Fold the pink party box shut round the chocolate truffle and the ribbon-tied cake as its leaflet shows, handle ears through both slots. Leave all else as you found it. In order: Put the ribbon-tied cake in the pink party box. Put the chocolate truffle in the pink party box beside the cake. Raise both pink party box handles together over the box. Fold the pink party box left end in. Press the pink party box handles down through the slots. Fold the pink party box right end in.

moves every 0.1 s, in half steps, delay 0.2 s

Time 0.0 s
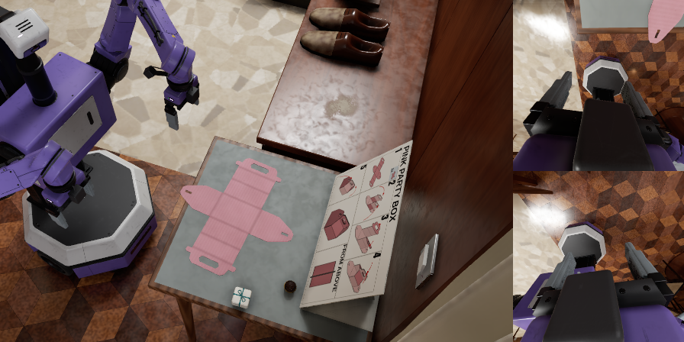C558 R401793401500600500451500413094e324764380 L464791475500600500451500413094e424744549

hold
R500498500 L500498500
R500490500e500490500 L500490500e500490500
R500478500e500478500 L500478500e500478500
R500462500e500462500 L500464500e500462500
R500450500e500450500 L500450500e500450500
R500436500e500440503 L500436500e499442499
R500428500e500434506 L500428500e497438497
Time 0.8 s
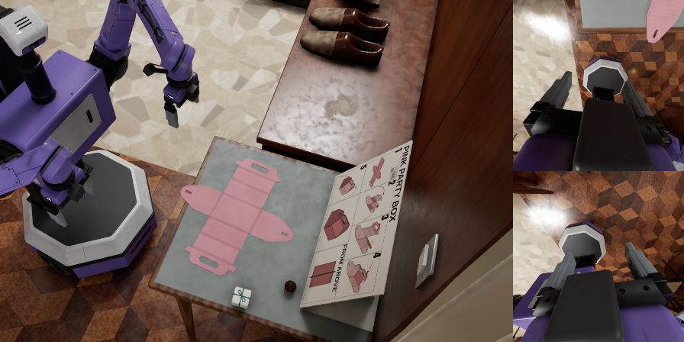C558 R401790401500600500451500413094e324761380 L464788475500600500451500413094e424742549

R499430501e500434506 L500430500e499438499
R499434501e500436503 L500434500e499438499
R500438500e500438500 L500438500e500438500
R500438500e500438500 L500438500e500438500
R500438500e500438500 L500438500e500438500
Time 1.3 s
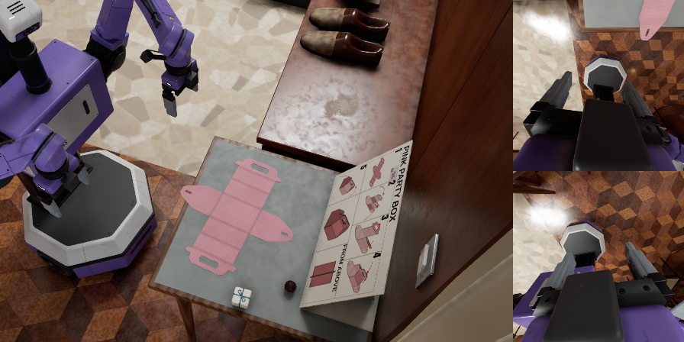C558 R401777401500600500451500413094e324750381 L464775475500600500451500413094e424731549

R500436500e500438500 L499436501e500438500
R500438500e500440500 L499438501e500438500
R500438500e500440500 L500438500e500440500
R500442500e500442500 L500442500e500440500
R500442500e500440500 L500442500e500440500
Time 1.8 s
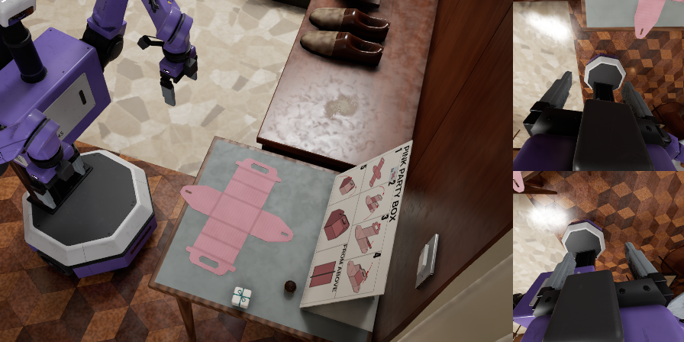C558 R401765401500600500451500413094e324738381 L464763475500600500451500413094e424719549

R500440500e500440500 L500440500e500440500
R500440500e500440500 L500440500e500440500
R500440500e500440500 L500440500e500440500
R500442500e500440500 L500442500e500440500
R500440500e500440500 L500440500e500440500
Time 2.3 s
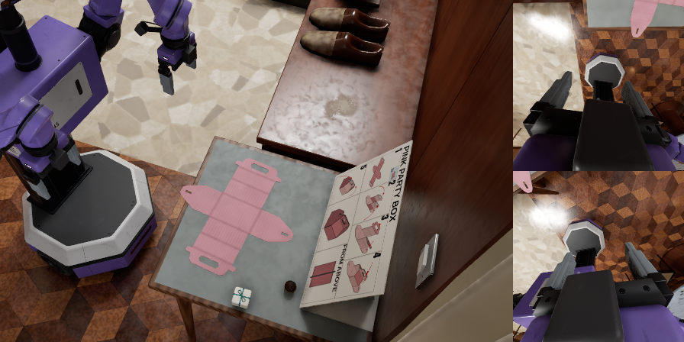C558 R401754401500600500451500413094e324727381 L464752475500600500451500413094e424708549

R500440500e500440500 L500440500e500440500
R500440500e500440500 L500440500e500440500
R500444500e500442497 L500446500e501440501
R500454500e499448493 L500454500e503442503
R500468500e500462494 L500468500e503456503
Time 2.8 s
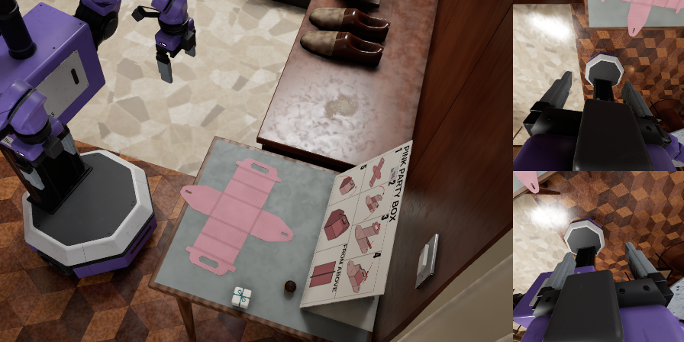C558 R401743401500600500451500413094e324716381 L464741475500600500451500413094e424697549

R500482500 L500480500e503474503
hold
hold
hold
hold
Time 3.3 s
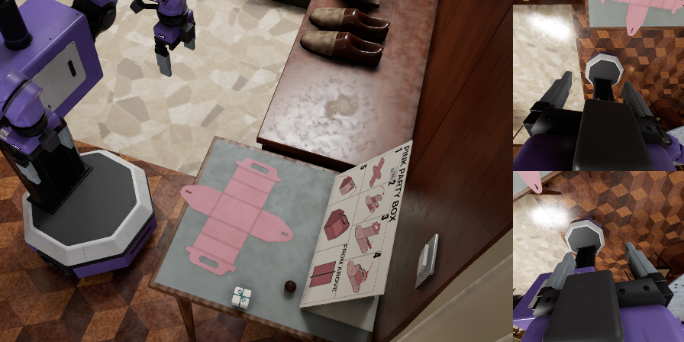C558 R401738401500600500451500413094e323709380 L464736475500600500451500413094e424690549

B501500500
B508500503
B520500508
R504500499 B535500515
B547501520
B557501524
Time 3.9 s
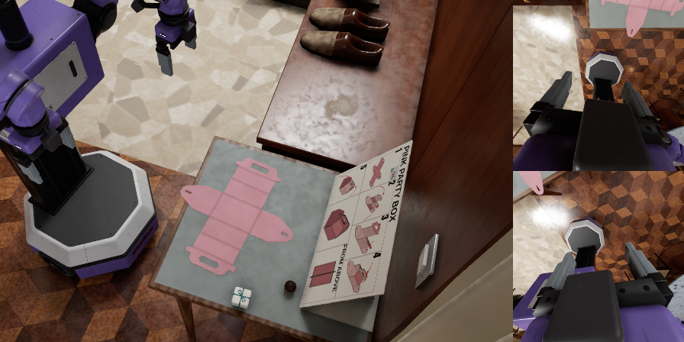C558 R403738400501600500452500412094e327709378 L465736475501600500452500412094e427689548

L506502500 B564502527
B568502527
R501500501 B568502528
B565501525
B559501524
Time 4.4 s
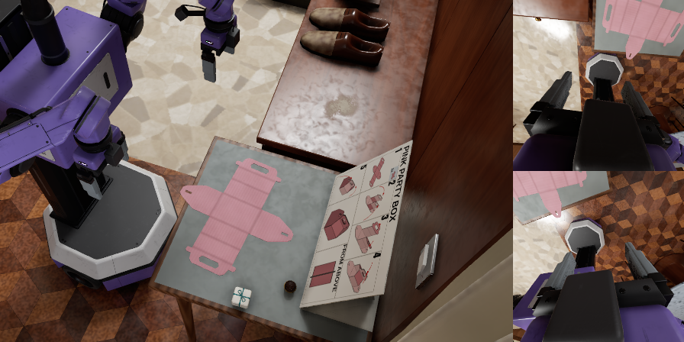C558 R437738391501600500459500409094e362709364 L493736472500600500459500409094e447689542

B549501520
B537501516
B523500509
hold
R492496500
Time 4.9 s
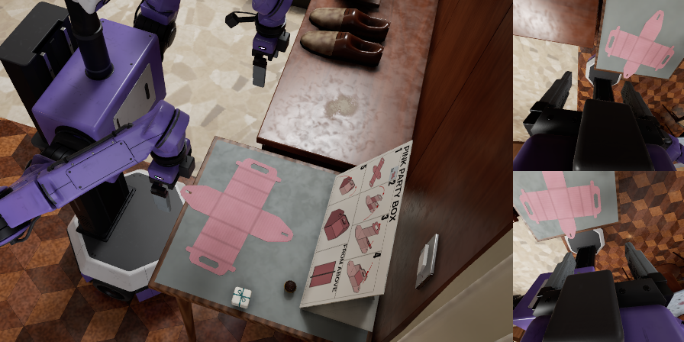C558 R470739386500600500466500406094e396709353 L519737470500600500466500406094e467689536

hold
hold
hold
R510516493e510514487 L504518496e514506509
R514532486500498500496e520530475 L502534493500502500495e532516516
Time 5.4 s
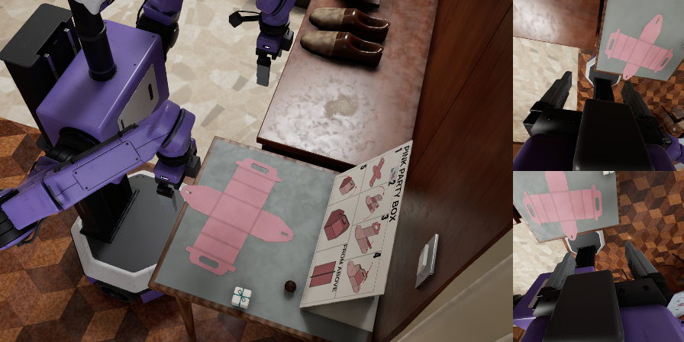C558 R471738385501600500467500406094e399709352 L520736470500600500467500406094e469689536

R527564474e535556455 L502566484e559532527
R542590460500496500495e539568451 L506594477497504500495e577546531
R555612450e539572451 L510618473497504503500e579548524
R559622446500496500497e535568458 L510628470496506501496e570544513
R558626444500496500500e532564467 L508632470e559536498
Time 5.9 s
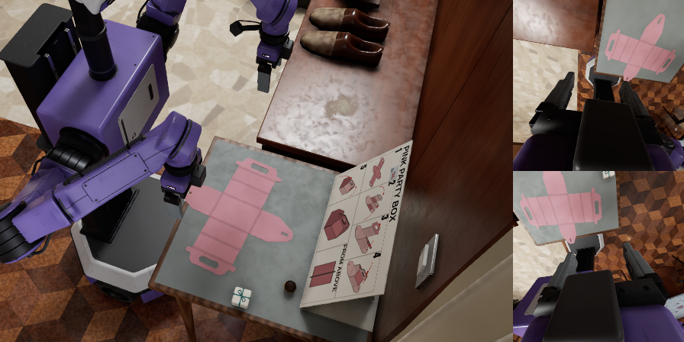C558 R475745382500600500468500405087e403715347 L521743468500600500466500406085e476693539

R556626446500496500497e530560471 L505632470496506501496
R558628444499496499500 L505634470
R559628443499496499497 L508634470496506501497
R559628443499496499500 L508634470496506501500
R559628443500494497500 L508634470496506501496e553538466
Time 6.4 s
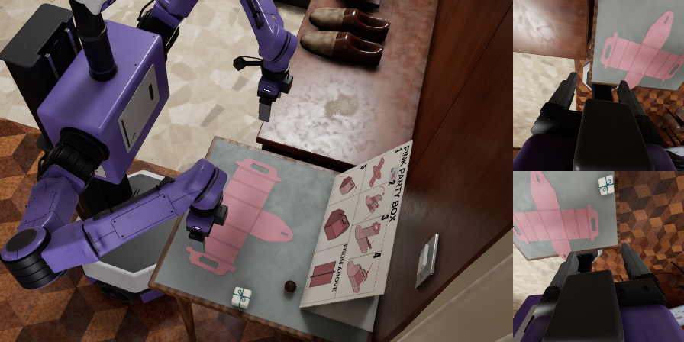C558 R485768372499600500470500405081e410726340 L523768463499600498463498407077e488700539

R558628444 L508634470e554542461
R560628445500494497495 L509634472497506500496e555548459
R560626445 L509634472497506500500
R556622446499496499500 L509630472496506501500
R548602454499496499500e542538501 L508608476
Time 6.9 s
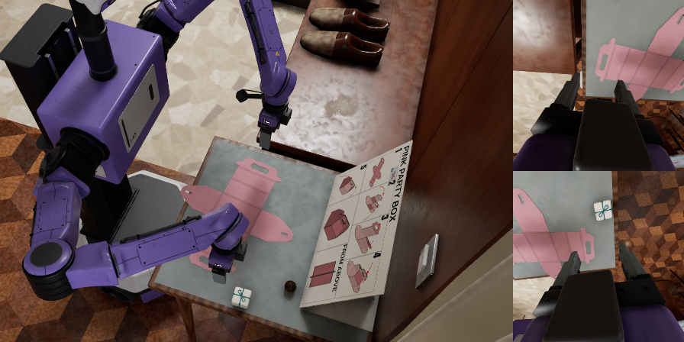C558 R497792362499600501473500404073e416735338 L524793457498600497460496408066e498707532

R536578465 L505582482
R523548478 L503550489
L500526494
R506510494
L500504500
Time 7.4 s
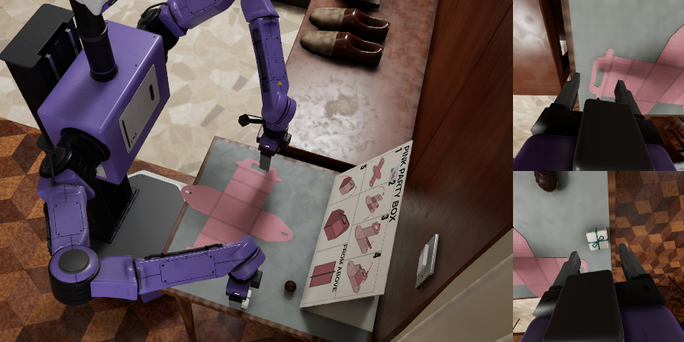C558 R505811354499600500475500403073e424741338 L526812453497600495458494410066e504715524

hold
hold
hold
hold
R500510503500500500497
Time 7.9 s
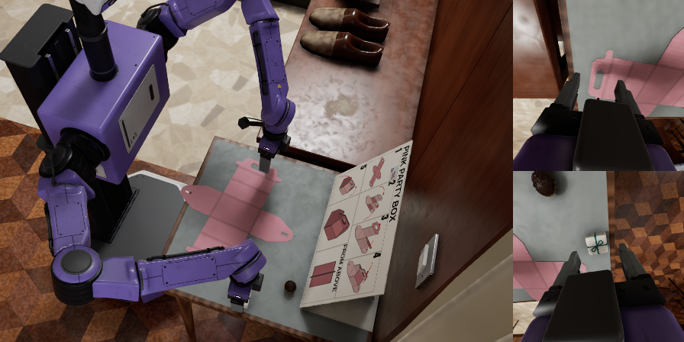C558 R506812353500600500475500403073e425741338 L526814453497600495458494410066e505715523

R501524501
R503548503500500500494
R503564503500500500494
R503566503
R503556503
R501536501
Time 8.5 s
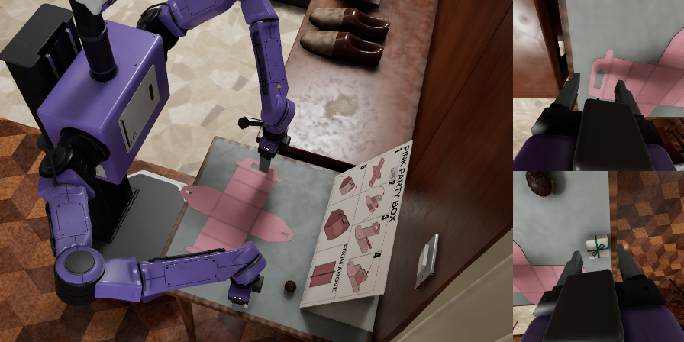C558 R506817353500600500475500403064e426743338 L526814453497600495458494410066e505715523

hold
hold
hold
hold
R500500500500500500497
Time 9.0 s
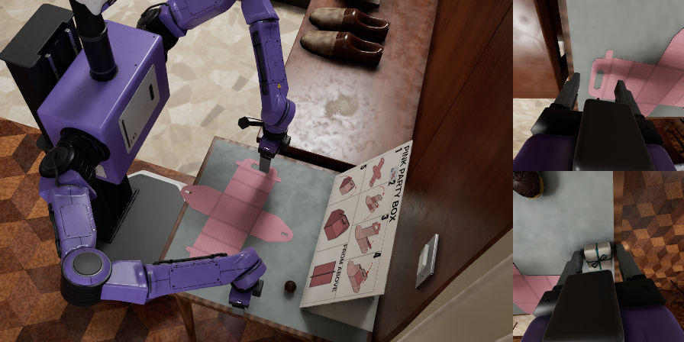C558 R507824354500600500475500403064e428745338 L526814453497600495458494410066e505715524

hold
R500500500500500500497
hold
R499500501500500500497
hold
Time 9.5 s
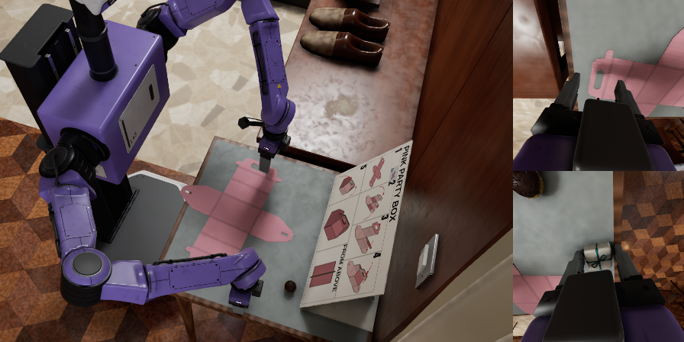C558 R507825353500600500475500403058e428745338 L526814453497600495458494410066e505715524

R499500501500500500497
hold
R500500500500500500497
hold
R500498500500500500497
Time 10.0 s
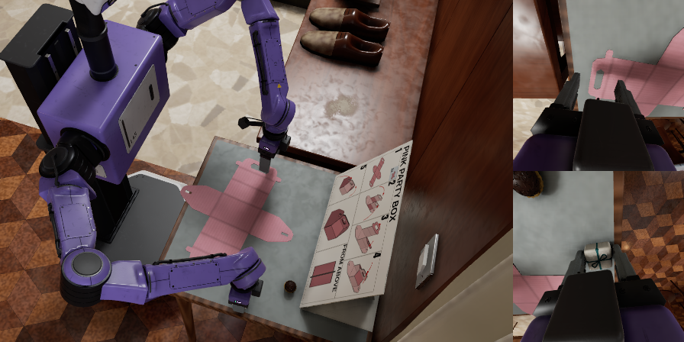C558 R506825354500600500475500403049e428745338 L526814453497600495458494410066e505715524

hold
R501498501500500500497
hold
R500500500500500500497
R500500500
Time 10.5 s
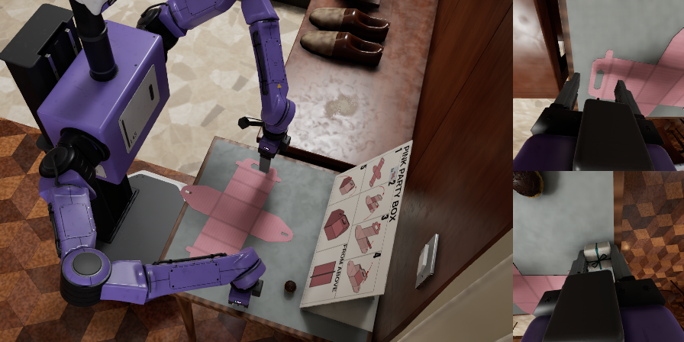C558 R507824354500600500475500403044e428745338 L526814453497600495458494410066e505715524

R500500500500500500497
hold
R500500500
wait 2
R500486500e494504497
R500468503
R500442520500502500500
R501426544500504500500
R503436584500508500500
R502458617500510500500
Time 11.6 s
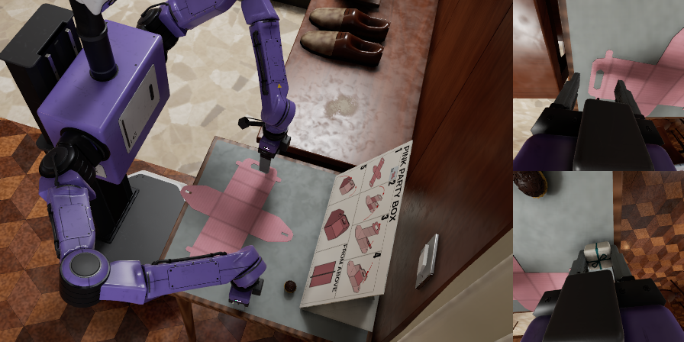C558 R507821354500600500475500403043e427744338 L526814452497600495458494410066e505715523

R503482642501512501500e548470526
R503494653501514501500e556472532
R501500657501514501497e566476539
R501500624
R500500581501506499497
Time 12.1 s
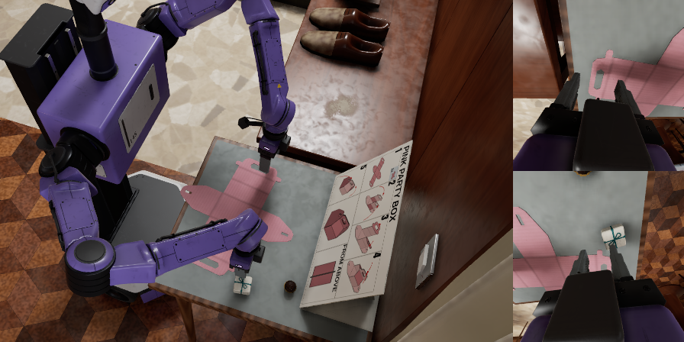C558 R507813374500600500469500405041e433738342 L526814453497600495458494410066e505715523

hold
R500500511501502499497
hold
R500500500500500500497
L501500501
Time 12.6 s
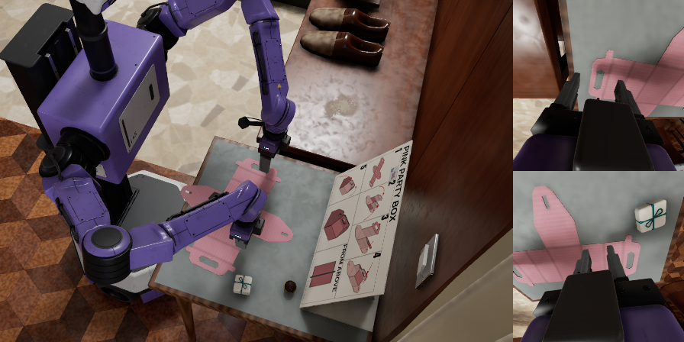C558 R507813390500600500465500406032e439735346 L526814453497600495458494410066e505715523

R500500500500500500508 L500500500
R499498487500498500500
R499498470500494500521
R500496439500486500500
R499496409500480500515
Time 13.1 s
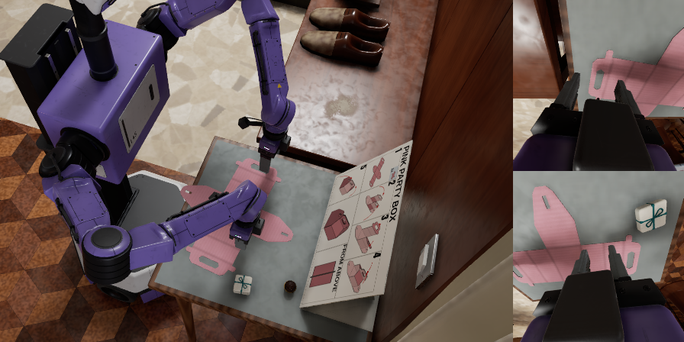C558 R507813390500600500465500406037e439735346 L526814453497600495458494410066e505715523

R498494385500474500500e450526468
R497494375500472500506e447528468
R496494390500474500500e455526474
R497496414500480500500e469518482
R498498443e482512490
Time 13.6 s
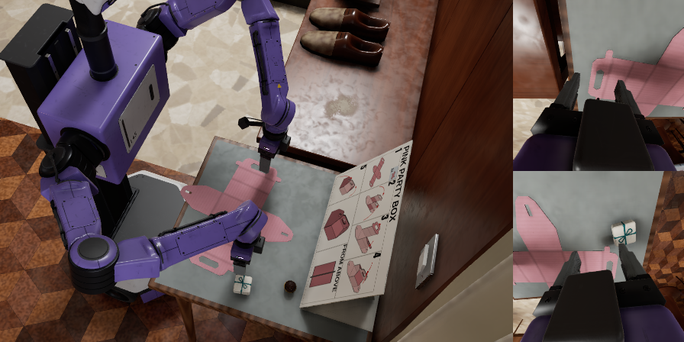C558 R507812374500600500476500403072e432738342 L526814453497600495458494410066e505715523

R499498467497494500500
hold
hold
hold
R500500500500500500500
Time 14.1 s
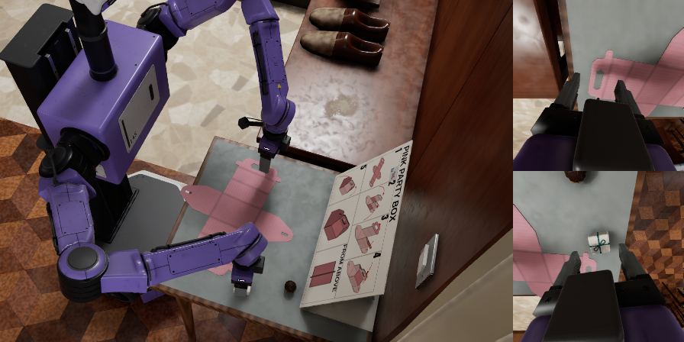C558 R507812363500600500485500401072e428741339 L526814452497600495458494410066e505715523

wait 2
R500510500500500500497
R500524500500500500493
R501548499
R501566499
R501568499501498501500
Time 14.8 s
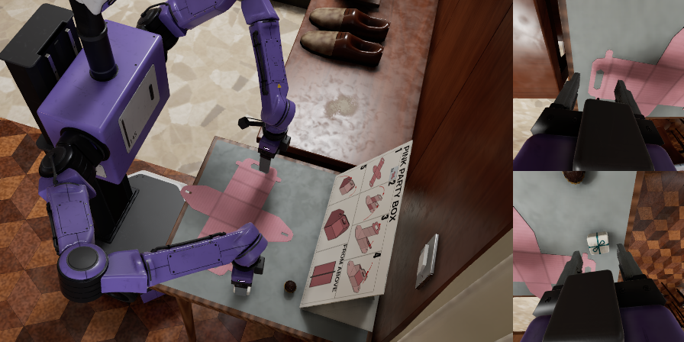C558 R507813362500600500485500401065e428741339 L526814453497600495458494410066e505715523

R501556499
R500536500
hold
hold
hold
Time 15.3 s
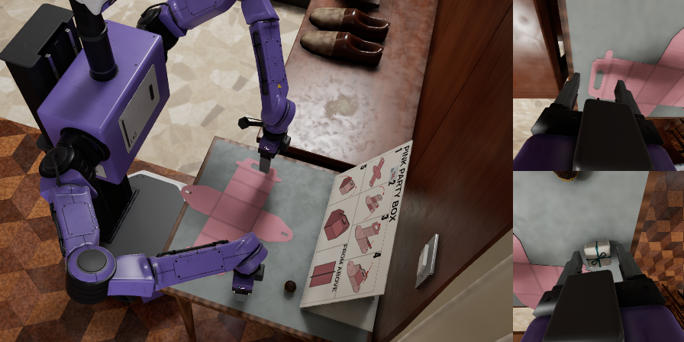C558 R507823362499600500486500401065e430744340 L526814452497600495458494410066e505715523

hold
R500500500500500500497
hold
R500498500500500500497
hold
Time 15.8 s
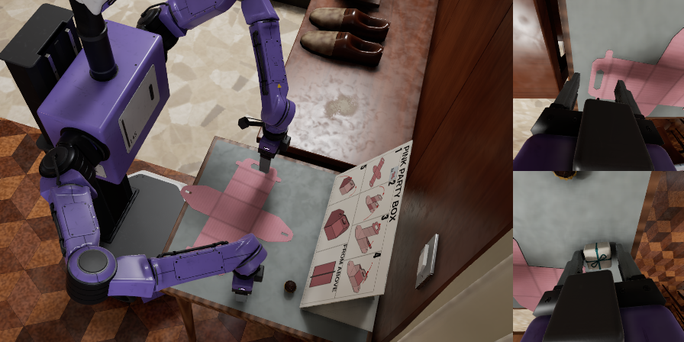C558 R507824362500600500486500401062e430744339 L526814452497600495458494410066e505715523

R500498500500500500497
hold
R500500500500500500497
hold
R500500500500500500497
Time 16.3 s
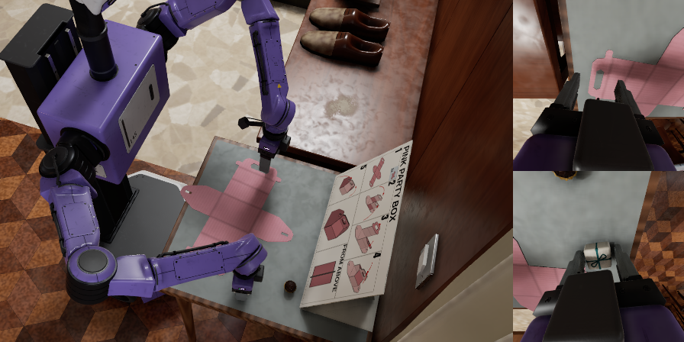C558 R507824362499600500486500401054e430744339 L526814452497600495458494410066e505715523

hold
R500500500500500500497
hold
R500500500500500500497
hold
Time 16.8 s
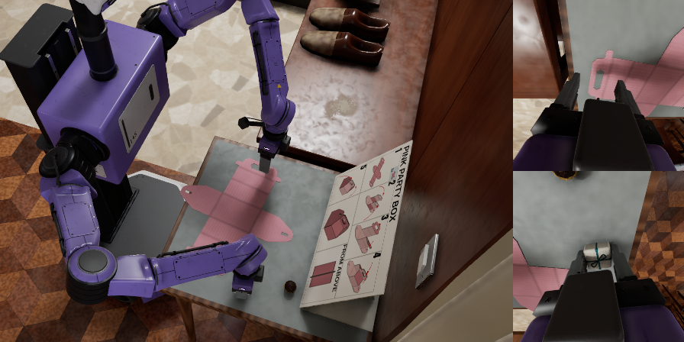C558 R507824362499600500486500401048e430744340 L526814452497600495458494410066e505715523

R500500500500500500497
hold
R500500500500500500497
hold
hold
R500500500499500499497
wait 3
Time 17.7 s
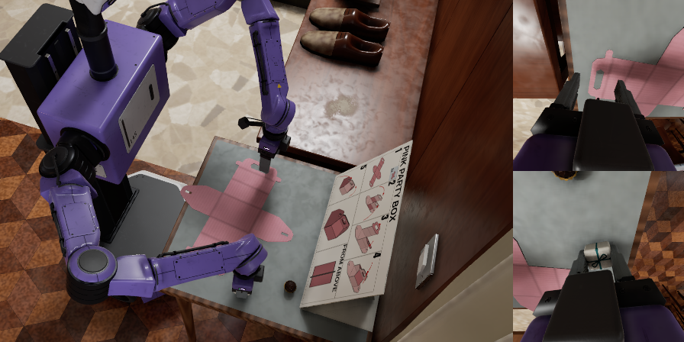C558 R507824362499600500486500401043e431744340 L526814453497600495458494410066e505715523

hold
R500486500e494504497
R500470503
R500444514500504500500
R499426534500506500500
R500436569500512500500
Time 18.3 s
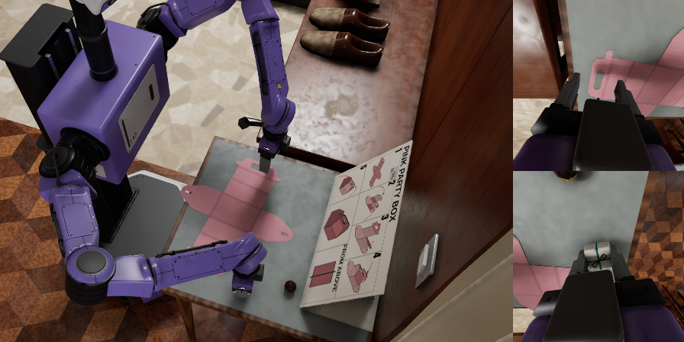C558 R507822362500600500486500401043e430745339 L526814452497600495458494410066e505715523

R501456602500516500500
R502480626501520501500e548470529
R502494637501522501500e556472535
R502498643501524501500e563474542
R500500644500524500500e567472549
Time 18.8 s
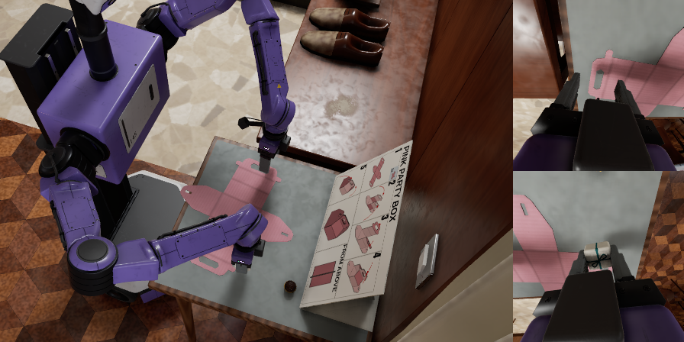C558 R507813377500600500477500403043e433738342 L526814453497600495458494410066e505715523

R500500644500524500500e570472555
R500504639500522500500e570474561
R501516619501518499500e563484556
R500532595501514499500e553498546
R499546559
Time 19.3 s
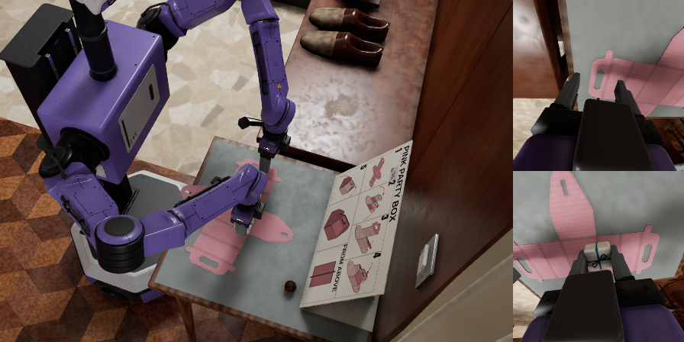C558 R508813403500600500463499407043e445733351 L526814453497600495458494410066e505715523

R498554532
R500548514
R500538506
R500524503
R500512500
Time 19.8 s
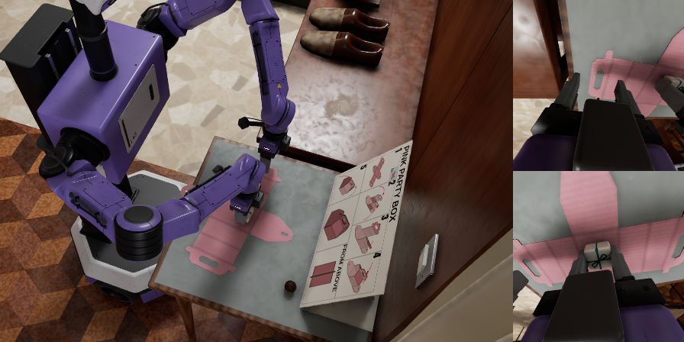C558 R508821413500600500458500409043e453734358 L526814452497600495458494410066e505715523

hold
hold
hold
R500500500
R500500500500502500519
hold
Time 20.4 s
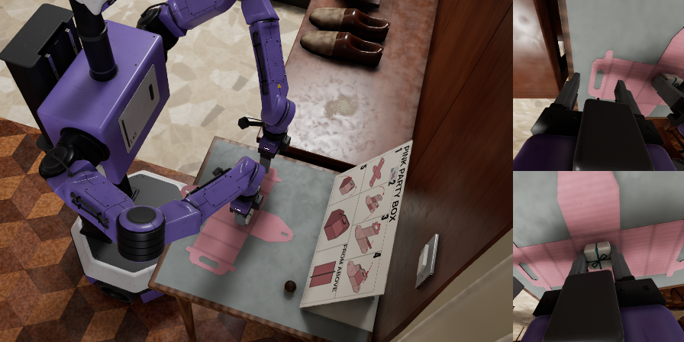C558 R508824413500600500458500409043e454735358 L526814452497600495458494410066e505715523

hold
R500500500500500500500
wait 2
R500484500
R500466500e490488496
R503432494e482476493
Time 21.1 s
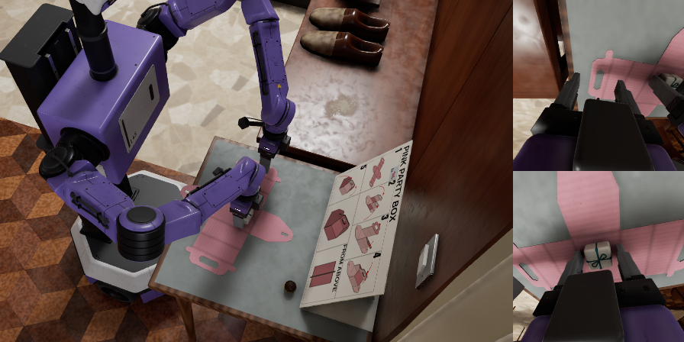C558 R508824413500600500458500409062e454735358 L526814453497600495458494410066e505715523

R507412485
R525418454
R544442422
R559472394e481512477
R567492380e488524479
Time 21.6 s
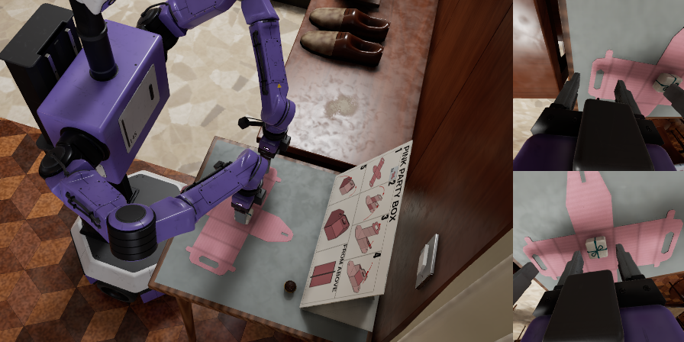C558 R509811410501600500458500409062e451731357 L525814453497600495458494410066e505715523

R569502373e495534480
R570506371e502534487
R570506371e509538492
R570508371
R570508371
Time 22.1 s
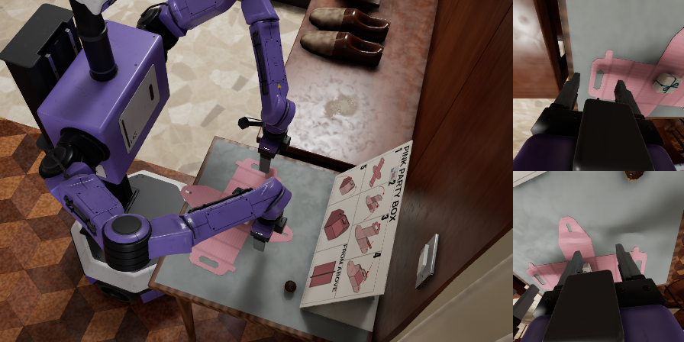C558 R522810388500600501458501409062e448735353 L526814452497600495458494410066e505715523

R567508377
R557508398
R544506422
R528504451
hold
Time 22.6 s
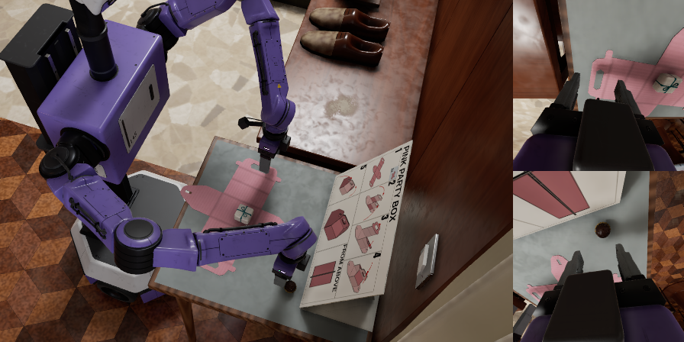C558 R534811365500600501458501409062e452741354 L526814452497600495458494410066e505715523

hold
hold
R501500499
hold
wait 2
R500506500500500500497
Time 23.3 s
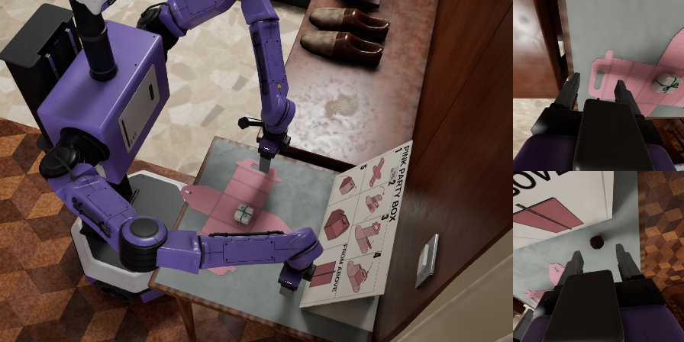C558 R537811361500600500458500409062e454743355 L526814452497600495458494410066e505715523

R501516501
R503532500
R506546500500500500495e508526503
R506556500e513532504
R506558500e513534504
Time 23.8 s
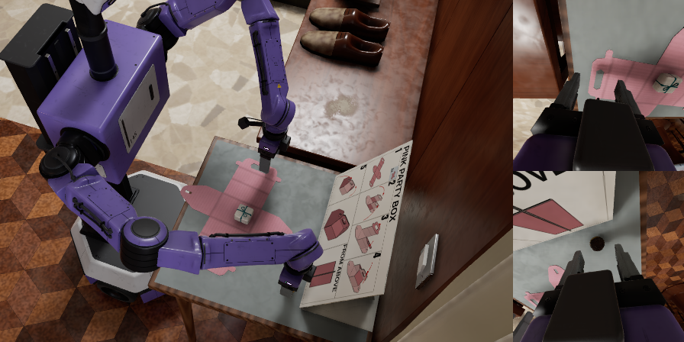C558 R537814361500600500458500409054e455744356 L526814453497600495458494410066e505715523

R504550499
R503538500
R501524501500502500500
hold
hold
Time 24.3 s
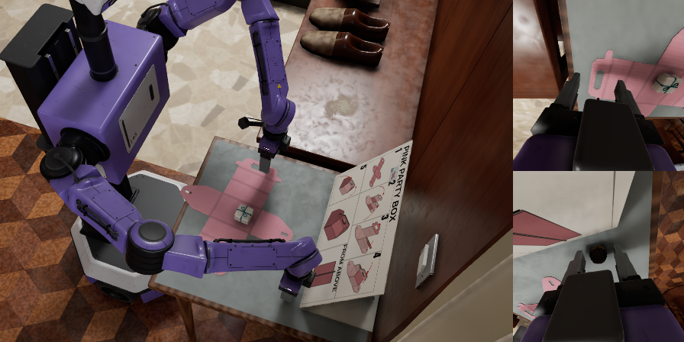C558 R538823361500600500458500409054e456749356 L526814452497600495458494410066e505715523

R500502500
hold
hold
R500500500500500500497
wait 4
R500500500500500500497
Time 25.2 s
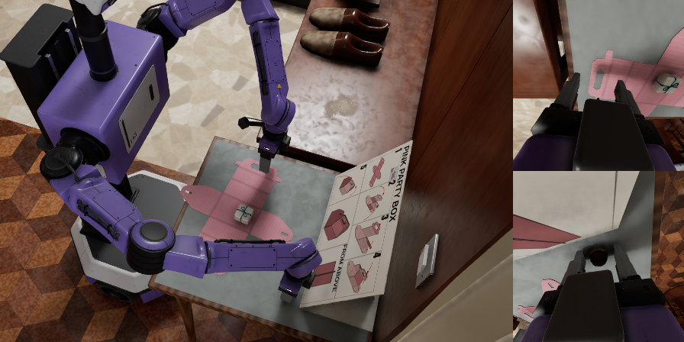C558 R538825361500600500457500410054e457750357 L526814453497600495458494410066e505715523

hold
R500500500500500500497
hold
R500500500500500500497
hold
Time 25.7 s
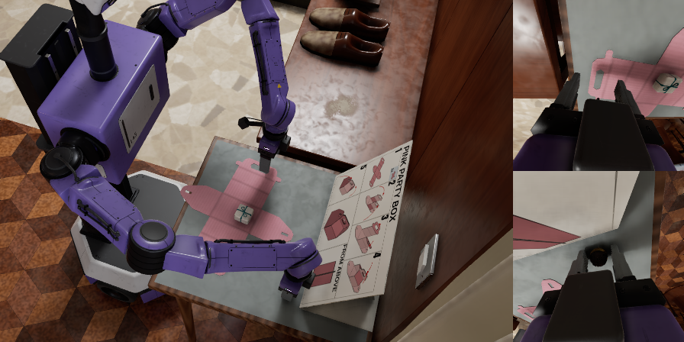C558 R538825361500600500457500410045e457750357 L526814452497600495458494410066e505715523

R500500500500500500497
hold
R500498500500500500497
hold
R500498500500500500497
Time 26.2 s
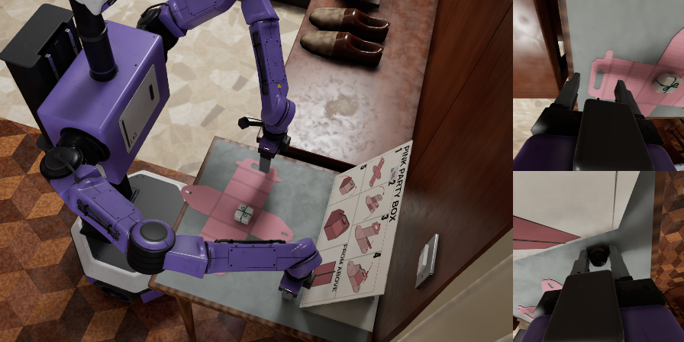C558 R538825361500600500457500410039e457750357 L526814452497600495458494410066e505715523

hold
R500500500500500500497
hold
R499500501500500500497
hold
